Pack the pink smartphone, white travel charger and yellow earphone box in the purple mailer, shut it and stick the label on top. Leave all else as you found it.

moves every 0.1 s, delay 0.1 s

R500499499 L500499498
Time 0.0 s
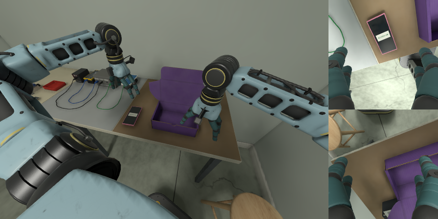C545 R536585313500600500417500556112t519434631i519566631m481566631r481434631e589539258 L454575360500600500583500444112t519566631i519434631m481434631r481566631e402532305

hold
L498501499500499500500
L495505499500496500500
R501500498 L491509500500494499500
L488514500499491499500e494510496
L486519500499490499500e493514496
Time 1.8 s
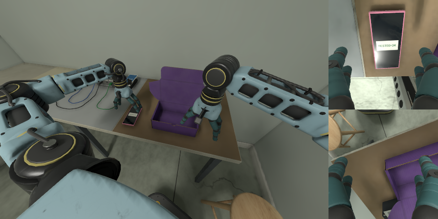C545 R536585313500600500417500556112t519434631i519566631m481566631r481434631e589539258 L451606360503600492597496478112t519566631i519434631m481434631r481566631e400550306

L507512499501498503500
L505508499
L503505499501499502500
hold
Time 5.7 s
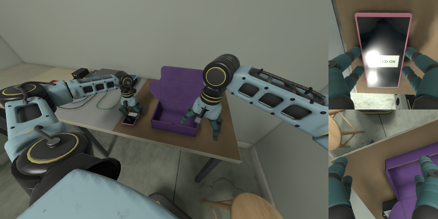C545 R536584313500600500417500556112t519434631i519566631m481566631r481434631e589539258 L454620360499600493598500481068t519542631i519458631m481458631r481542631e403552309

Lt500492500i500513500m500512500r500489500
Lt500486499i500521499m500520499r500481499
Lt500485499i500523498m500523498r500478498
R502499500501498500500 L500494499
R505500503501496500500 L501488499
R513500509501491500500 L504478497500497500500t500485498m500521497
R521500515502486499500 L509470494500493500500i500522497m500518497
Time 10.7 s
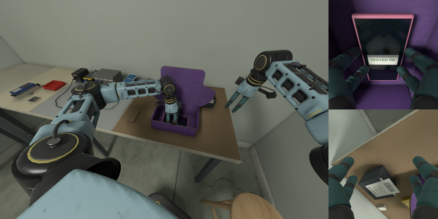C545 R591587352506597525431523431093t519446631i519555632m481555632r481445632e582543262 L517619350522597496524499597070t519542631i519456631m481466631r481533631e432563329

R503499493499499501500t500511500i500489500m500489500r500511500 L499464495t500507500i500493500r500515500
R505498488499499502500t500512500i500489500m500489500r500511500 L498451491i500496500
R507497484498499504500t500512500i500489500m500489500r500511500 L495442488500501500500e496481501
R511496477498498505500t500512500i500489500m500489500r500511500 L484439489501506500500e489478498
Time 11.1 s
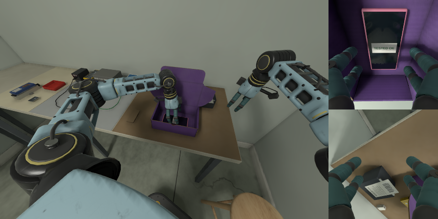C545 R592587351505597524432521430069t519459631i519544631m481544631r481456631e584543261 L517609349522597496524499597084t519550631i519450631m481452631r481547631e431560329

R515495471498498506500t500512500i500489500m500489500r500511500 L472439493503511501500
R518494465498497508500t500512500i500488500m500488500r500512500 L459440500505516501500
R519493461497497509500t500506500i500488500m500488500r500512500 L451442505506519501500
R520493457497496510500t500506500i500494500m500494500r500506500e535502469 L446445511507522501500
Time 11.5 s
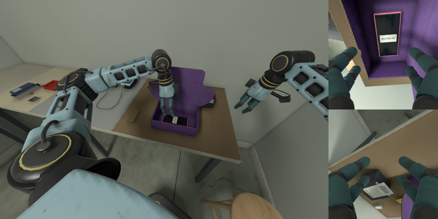C545 R596585343498597523432515428042t519473631i519531632m481531632r481469632e595543254 L509589347522598497533495594084t519550631i519450631m481451631r481549631e425553327

R520493455498496509500i500494500m500494500r500506500e535502464 L445450517508524501500
R521493453499497509500t500504499i500496499m500496499r500504499e534503461 L446456526509525500500
R520494452500497509500t500507498i500489497m500489497r500511497 L448463535510526499500
R520494451500497509500t500499500i500498500m500498500r500502500 L452472545512527499500
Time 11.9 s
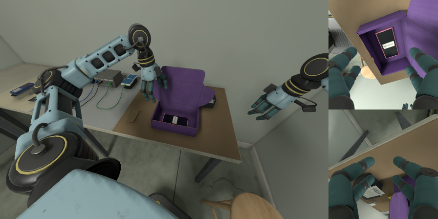C545 R602583329487597520434507425028t519479631i519523631m481523631r481477631e607545242 L491572353521598500556487582084t519550631i519450631m481450631r481549631e416549322

R519495450501497509500t500498500 L458481552513528499500
R518494450501498508500t500497501i500503501m500503501r500497501 L469492558514531501500
R518494450502498508500 L481502559515533504500
R517495451502498507500 L498515555515535508500
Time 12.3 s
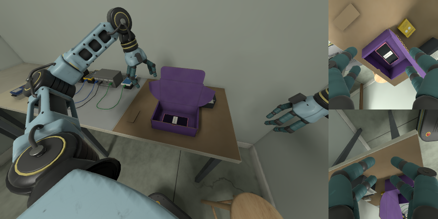C545 R608582313478595521435502424025t519479631i519520631m481520631r481480631e617548227 L477564369524597506578477558084t519550631i519450631m481450631r481549631e414548321

R516495454502498507500 L512525549515536512500
R514496458501498506500e507502462 L522533541513537514500
R512496464501499506500 L527537533512536516500
R510497470500499505500 L526536525509533516500
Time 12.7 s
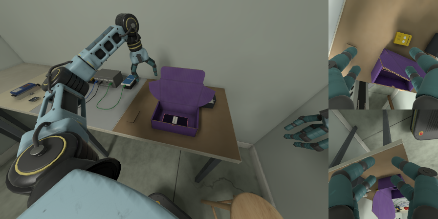C545 R613580298470593523437499423026t519479631i519521631m481521631r481479631e621550212 L478571386518598512596480518084t519550631i519450631m481450631r481549631e423548327

R507496476501499504500 L523531518507528514500
R505497483 L516523511505521511500
R503498488 L511516507504514507500
hold
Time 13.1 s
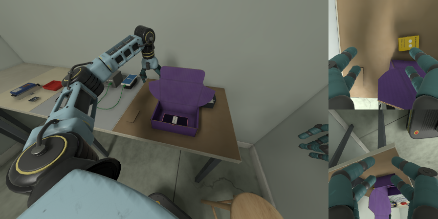C545 R616579289466591524438497422026t519479631i519521631m481521631r481479631e622550203 L486581394506599515598496483084t519550631i519450631m481450631r481549631e433550331

hold
hold
hold
L499500499500500500500
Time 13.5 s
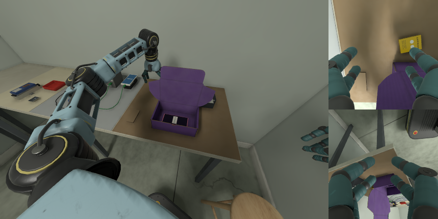C545 R617579288465591524438497422026t519479631i519521631m481521631r481479631e622550202 L487584395504598517597500477084t519550631i519450631m481450631r481549631e435551331

hold
hold
R500500499500500501500
R499499498 L499500499
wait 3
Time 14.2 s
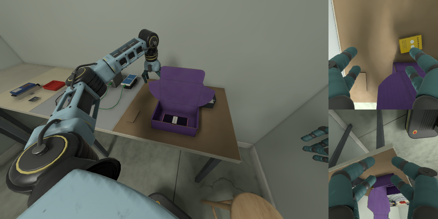C545 R616578288465590524438496422026t519479631i519521631m481521631r481479631e622550202 L487584395504598517597500477084t519550631i519450631m481450631r481549631e434551331

hold
B502503500
B508510499
B517521497
B526532496
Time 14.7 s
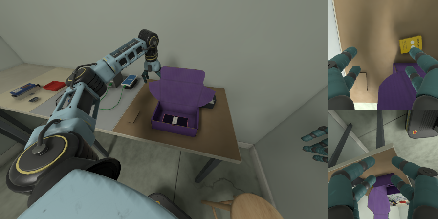C545 R616578288464590524438496422026t519479631i519521631m481521631r481479631e622550203 L487583395504598517597500477084t519550631i519450631m481450631r481549631e434551333

B532541496
B537547495
B539550494
B539549494
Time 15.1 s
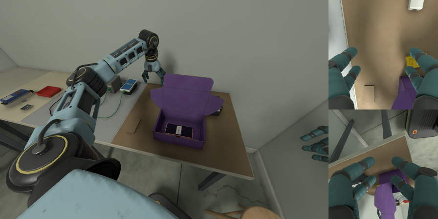C545 R616579288464590524438496422026t519479631i519521631m481521631r481479631e622550203 L487584395504598517597500477084t519550631i519450631m481450631r481549631e435551332

B536545495
B531539496
B524530497
B515519498
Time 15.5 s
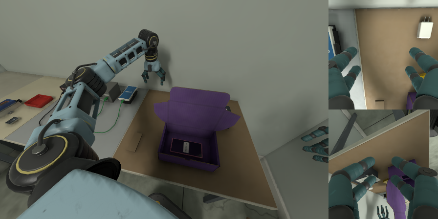C545 R616578287465591523438496422026t519479631i519521631m481521631r481479631e622550201 L487584395504599517597500477084t519550631i519450631m481450631r481549631e435551330

B506508499
hold
hold
hold
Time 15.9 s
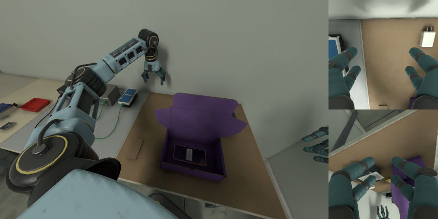C545 R617578287465590524438496422026t519479631i519521631m481521631r481479631e622550201 L487584394504598517597500477084t519550631i519450631m481450631r481549631e434551331

hold
hold
hold
hold
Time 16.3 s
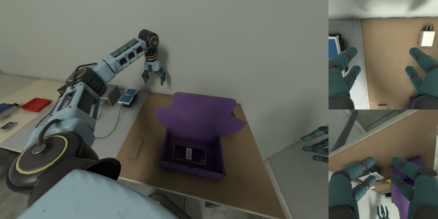C545 R616578288465590524438496422026t519479631i519521631m481521631r481479631e622550202 L487584395504598517597500477084t519550631i519450631m481450631r481549631e435551331

hold
hold
hold
L505502497t500488500i500511500m500512500r500489500
L513506495i500512500
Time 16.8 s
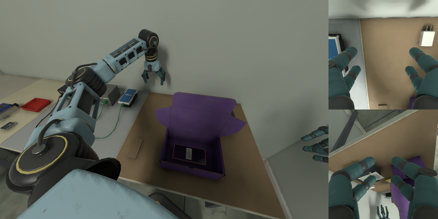C545 R616578288465590524438496422026t519479631i519521631m481521631r481479631e622550202 L487584395504598517597500477084t519550631i519450631m481450631r481549631e434551331

L527513491t500494500i500505500m500505500r500496500
L540521487500501500500t500496500i500507500m500506500r500493500
L553528483i500503500m500503500r500497500
L561533480499501500500t500495500i500507500m500507500r500493500
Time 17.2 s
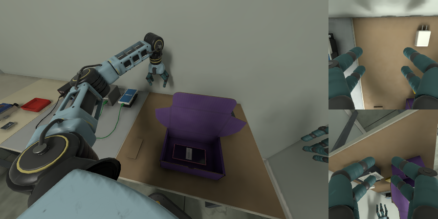C545 R616578288465590524438496422026t519479631i519521631m481521631r481479631e622550202 L494588393504598517597500477065t519540631i519459631m481459631r481541631e438552332

L565535479t500499500i500501500m500501500r500499500
L562537480500500500500
L550538488i500499500
L536537497
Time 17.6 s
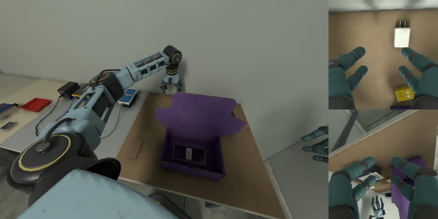C545 R616578288465590524438496422026t519479631i519521631m481521631r481479631e622550202 L515599387504599516597500476058t519537631i519463631m481463631r481537631e451556334

L521530504501500499500
L510521506
L502512505
hold
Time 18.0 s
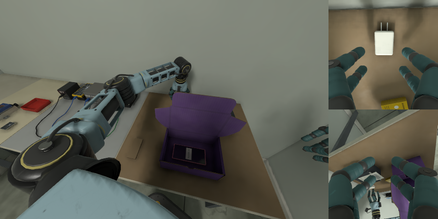C545 R616578288465590524438496422026t519479631i519521631m481521631r481479631e622550202 L525610387504599516597500476059t519538631i519463631m481463631r481537631e460560334

hold
hold
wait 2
L501503505
L503507510
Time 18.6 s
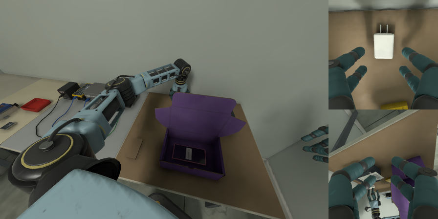C545 R616578288464590524438496422026t519479631i519521631m481521631r481479631e622550202 L525612388504599517597500476059t519538631i519463631m481463631r481537631e460561334

L504515513
L503520511
L502520506
L500515503
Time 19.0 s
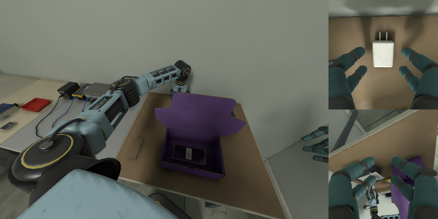C545 R616578288465590524438496422026t519479631i519521631m481521631r481479631e622550202 L526616391504599516597500476059t519538631i519463631m481463631r481537631e465561333

L499510501
hold
L499502500
hold
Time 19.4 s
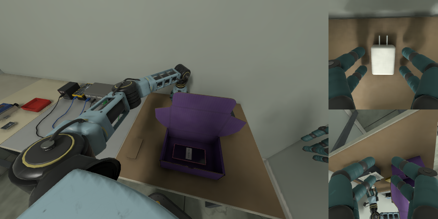C545 R616578288465590524438496422026t519479631i519521631m481521631r481479631e622550202 L526620392504598518597500476059t519538631i519463631m481462631r481537631e465563333

hold
hold
Lt500495500i500505500m500505500r500495500
hold
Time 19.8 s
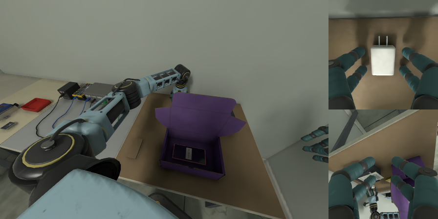C545 R616578288464590524438496422026t519479631i519521631m481521631r481479631e622550202 L527620392505598518597500476059t519538631i519463631m481462631r481537631e465563333

Lt500495500r500495500
Lt500495500i500505500m500505500r500495500
Lt500495500i500505500m500505500r500495500
Lt500495500i500505500m500505500r500495500
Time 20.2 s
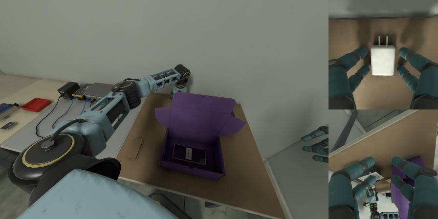C545 R616578288465590524438496422026t519479631i519521631m481521631r481479631e622550202 L527620392505598518597500476049t519532631i519467631m481467631r481532631e465563333

Lt500495500i500506500m500506500r500495500
Lt500495500i500506500m500506500r500495500
Lt500495500i500506500m500506500r500494500
Lt500499499i500502499m500502499r500498499
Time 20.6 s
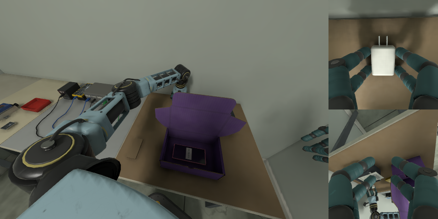C545 R616578288464590524438496422026t519479631i519521631m481521631r481479631e622550203 L527620393505598518597500476038t519527631i519473632m481473632r481527631e465563333

Lt500495499i500508498m500508498r500492498
Lt500491498i500515496m500514496r500486496
Lt500488497i500518495m500518495r500482495
Lr500483495
L499496498
L498489497
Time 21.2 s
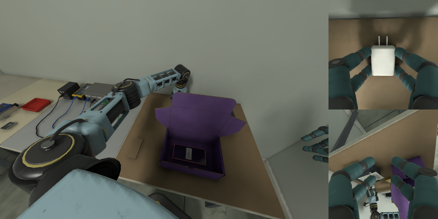C545 R616578288464590524438496422026t519479631i519521631m481521631r481479631e622550202 L527620392505598518597500476035t519525631i519474631m481474631r481525631e465563333

L496476490i500518494
L491462479498502500500
L482452467498505499500
L471446459496510498500
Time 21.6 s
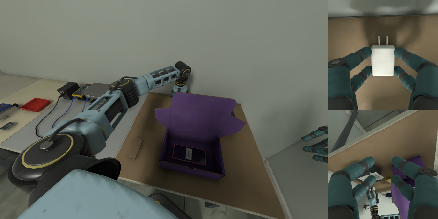C545 R616578288464590524438496422026t519479631i519521631m481521631r481479631e622550202 L526614390504598517597500476035t519525631i519474631m481474631r481525631e462561333

L462445455495514497500
L456445454493517497500
L455447452493519496500
L456448451493520495500
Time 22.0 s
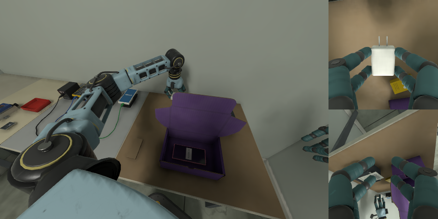C545 R616578288464590524438496422026t519479631i519521631m481521631r481479631e622550202 L516596376510599513593496463035t519525631i519474631m481474631r481525631e444557333

L458450448493520494500
L460451445493520494500
L463454442493521493500
L467457438493522493500
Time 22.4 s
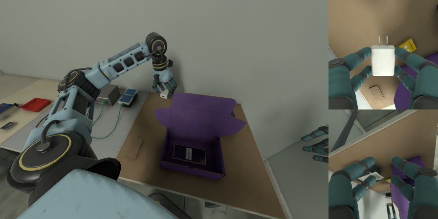C545 R616578288464590524438496422026t519479631i519521631m481521631r481479631e622550202 L502579359518598503582487444035t519525631i519474631m481474631r481525631e427553328

L473462434493522494500
L481469429493523497500
L490478425493524499500
L499487423493525502500
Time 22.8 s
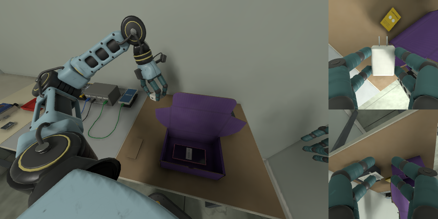C545 R617578288464590524438496422026t519479631i519521631m481521631r481479631e622550202 L493566338525597492564477427035t519525631i519474631m481474631r481525631e415549322

L508499425495526503500e512497508
L518512431498529503500e522499515
L527527441503531501500
L534539454507532498500
